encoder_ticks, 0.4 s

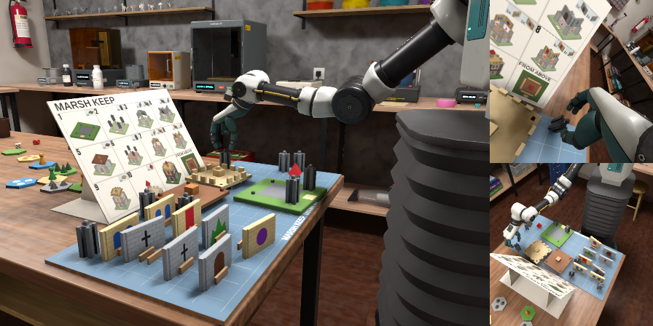R joints 40 23 59 12 -62 10, 619 -464 92, 0 0 -100, 94 -34 0, 38, tips 15 20 124, 23 73 126, 6 73 125, -10 40 66, -21 39 59. Torso joints 347. Base. Camera 248 633 357, 26 -93 -27, -96 -27 0
2504,2305,2719,2182,1342,2157,38,15,20,124,23,73,126,6,73,125,-10,40,66,-21,39,59,347,0,0,2048

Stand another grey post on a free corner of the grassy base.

2501,2296,2669,2177,1394,2152,38,15,20,124,23,74,125,6,74,125,-10,40,66,-21,40,59,347,0,0,2048
